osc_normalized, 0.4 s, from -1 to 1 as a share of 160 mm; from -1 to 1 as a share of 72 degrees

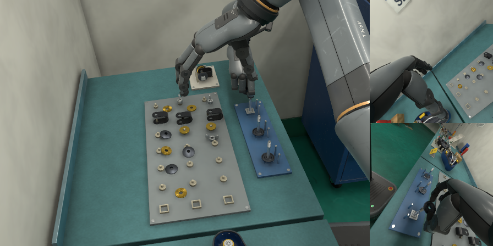R 407 -234 82, -2 2 -100, 5 100 2, 15, tips 17 24 107, 26 67 109, 6 45 65, -13 42 58. L 497 92 369, 0 0 -100, -100 0 0, 96, tips 17 13 122, 29 -106 123, 6 -107 125, -18 -107 121. Camera 516 642 753, 7 -75 -66, -100 -1 -8

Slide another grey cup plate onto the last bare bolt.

[-0.040, 0.005, -0.040, 0.006, 0.009, -0.001, 0.76, 0.000, 0.000, 0.000, 0.000, 0.000, 0.000, 0.000, 0.000, 0.000, 0.000, 0.000, 0.000, 0.000, 0.000, 0.000, 0.000, 0.000, 0.000, -1.00, 0.000, 0.000, 0.000, 0.000, 0.000, 0.000, 0.000, 0.000, 0.000, 0.000, 0.000, 0.000]
